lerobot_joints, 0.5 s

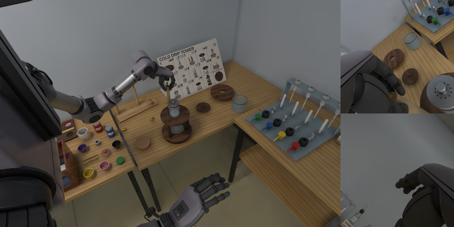R joints -35 12 138 146 8 -149, 399 -185 339, 87 -8 -49, 50 20 84, 96, tips 15 -12 123, 26 105 124, 5 106 125, -16 106 122, -40 102 103. L joints 18 26 101 24 -81 5, 558 409 294, 0 1 -100, -100 0 0, 13, tips 15 -33 124, 22 -59 125, 5 -62 125, -12 -43 56, -28 -40 51. Torso joints 548. Base. Camera 218 -385 925, 28 67 -69, 88 -47 -10
{"right_j1.pos": -35.0, "right_j2.pos": 12.0, "right_j3.pos": 138.0, "right_j4.pos": 145.5, "right_j5.pos": 8.1, "right_j6.pos": -148.8, "right_grip.pos": 100, "right_thumb_x.pos": 15.0, "right_thumb_y.pos": -12.1, "right_thumb_z.pos": 123.1, "right_index_x.pos": 25.9, "right_index_y.pos": 105.4, "right_index_z.pos": 124.4, "right_middle_x.pos": 5.0, "right_middle_y.pos": 106.3, "right_middle_z.pos": 125.3, "right_ring_x.pos": -16.1, "right_ring_y.pos": 106.2, "right_ring_z.pos": 121.7, "right_little_x.pos": -39.7, "right_little_y.pos": 102.0, "right_little_z.pos": 103.2, "left_j1.pos": 17.6, "left_j2.pos": 25.9, "left_j3.pos": 101.4, "left_j4.pos": 24.1, "left_j5.pos": -80.8, "left_j6.pos": 4.8, "left_grip.pos": 13, "left_thumb_x.pos": 15.1, "left_thumb_y.pos": -33.0, "left_thumb_z.pos": 124.1, "left_index_x.pos": 21.5, "left_index_y.pos": -59.2, "left_index_z.pos": 125.0, "left_middle_x.pos": 5.0, "left_middle_y.pos": -62.0, "left_middle_z.pos": 125.1, "left_ring_x.pos": -11.8, "left_ring_y.pos": -42.8, "left_ring_z.pos": 55.8, "left_little_x.pos": -27.8, "left_little_y.pos": -40.2, "left_little_z.pos": 50.9, "t1.pos": 547.8, "forward.pos": 0.0, "left.pos": 0.0, "turn_left.pos": 0.0}

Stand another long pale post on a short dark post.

{"right_j1.pos": -35.0, "right_j2.pos": 12.0, "right_j3.pos": 138.1, "right_j4.pos": 145.5, "right_j5.pos": 8.1, "right_j6.pos": -148.7, "right_grip.pos": 100, "right_thumb_x.pos": 15.0, "right_thumb_y.pos": -12.0, "right_thumb_z.pos": 123.1, "right_index_x.pos": 25.9, "right_index_y.pos": 105.4, "right_index_z.pos": 124.4, "right_middle_x.pos": 5.0, "right_middle_y.pos": 106.3, "right_middle_z.pos": 125.3, "right_ring_x.pos": -16.1, "right_ring_y.pos": 106.2, "right_ring_z.pos": 121.8, "right_little_x.pos": -39.7, "right_little_y.pos": 102.0, "right_little_z.pos": 103.2, "left_j1.pos": 17.6, "left_j2.pos": 25.9, "left_j3.pos": 101.5, "left_j4.pos": 24.1, "left_j5.pos": -80.7, "left_j6.pos": 4.8, "left_grip.pos": 25, "left_thumb_x.pos": 15.1, "left_thumb_y.pos": -26.9, "left_thumb_z.pos": 123.9, "left_index_x.pos": 22.6, "left_index_y.pos": -65.5, "left_index_z.pos": 125.0, "left_middle_x.pos": 5.0, "left_middle_y.pos": -66.0, "left_middle_z.pos": 125.1, "left_ring_x.pos": -11.8, "left_ring_y.pos": -41.8, "left_ring_z.pos": 60.8, "left_little_x.pos": -27.8, "left_little_y.pos": -39.2, "left_little_z.pos": 54.9, "t1.pos": 547.8, "forward.pos": 0.2, "left.pos": 0.1, "turn_left.pos": 0.0}
